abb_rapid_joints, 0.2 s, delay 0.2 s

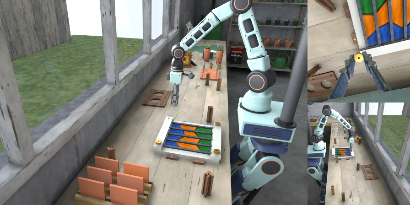R joints 29 21 32 119 -16 45 -169, 438 -16 139, 0 -1 -100, -3 100 -1, 27. Torso joints 384. Base. Camera 243 1169 708, 24 -87 -43, -96 -27 1
MoveAbsJ [29.2,20.7,31.8,118.7,-16.3,44.7,-169.1], vmax, fine, tool0;
g_MoveTo 26.9;
Set_torso [384.3];
Set_base [0.0,0.0,0.0];

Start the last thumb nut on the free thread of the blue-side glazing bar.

MoveAbsJ [28.0,28.1,35.2,119.6,-25.8,39.4,-161.8], vmax, fine, tool0;
g_MoveTo 17.5;
Set_base [0.0,0.2,0.0];
